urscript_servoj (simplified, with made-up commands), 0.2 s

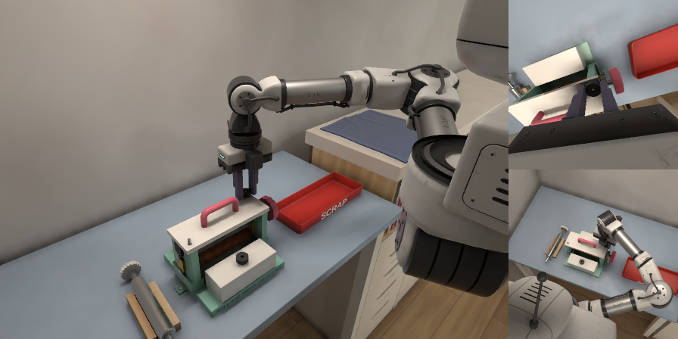R joints 65 102 -85 121 -76 88 64, 646 -22 150, -1 0 -100, -12 -99 0, 26. Torso joints 658. Base. Camera 182 360 555, 65 -57 -50, -66 -75 0
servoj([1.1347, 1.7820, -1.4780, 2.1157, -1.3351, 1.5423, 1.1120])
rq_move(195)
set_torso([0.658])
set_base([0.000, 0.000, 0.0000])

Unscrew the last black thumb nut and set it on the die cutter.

servoj([1.1310, 1.7335, -1.4515, 2.1171, -1.3648, 1.5808, 0.5991])
rq_move(255)
